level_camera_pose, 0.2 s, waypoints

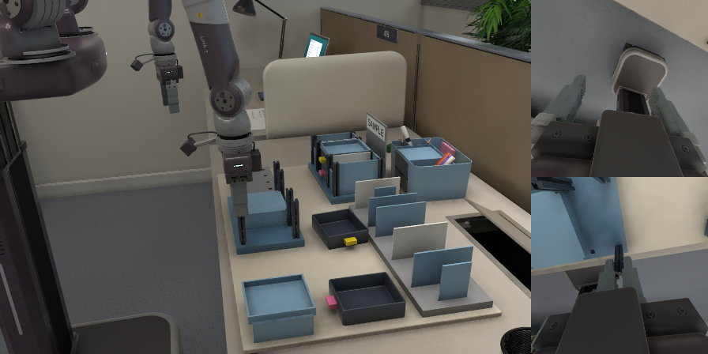R -73 426 870, 0 100 0, 14 0 -99, 13. L -308 357 1461, 0 100 0, 36 0 -93, 94. Base. Camera 534, -2 39 92, 100 5 0
R482606467500600500514500401013 L423589615500600500536500407094 B500500500

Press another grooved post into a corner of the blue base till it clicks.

R482608467500600500515500401000 L423589615499600499535500406094
